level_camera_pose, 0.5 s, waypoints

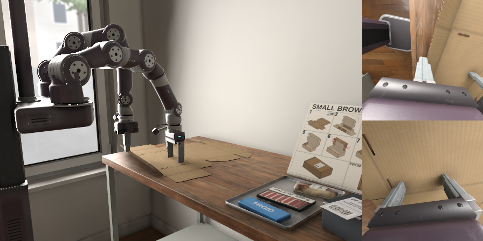R -38 396 1363, 1 100 0, -48 0 88, 94. L -255 343 1346, -3 100 0, 87 3 49, 0. Base. Camera 411, 0 16 99, 100 3 0
R490599591501600500452500588094 L436586587497600500587503549000 B500500500

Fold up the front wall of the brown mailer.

R490602590500600500452500588094 L453583595499600500587500550000
